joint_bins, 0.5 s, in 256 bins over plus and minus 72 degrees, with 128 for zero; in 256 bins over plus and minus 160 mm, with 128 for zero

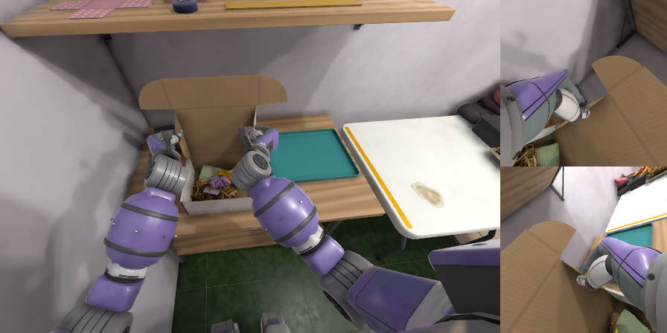R joints 21 5 -32 103 -46 -67 141, 545 -93 1023, 90 30 -32, 27 -95 -12, 0, tips 16 39 123, 16 58 125, 6 45 62, -10 43 56. L joints 19 11 -22 105 -30 -55 130, 562 141 1024, 85 -42 -32, -41 -91 13, 0, tips 16 -40 123, 16 -56 125, 7 -45 63, -10 -43 56. Torso joints 535. Base. Head -9 52. Camera 84 -11 1423, 61 -9 -78, -15 -99 0

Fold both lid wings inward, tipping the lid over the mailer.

112 133 124 139 119 129 135 0 128 128 128 128 128 128 128 128 128 128 128 128 110 130 128 139 118 132 135 0 128 128 128 128 128 128 128 128 128 128 128 128 128 128 128 128 128 128
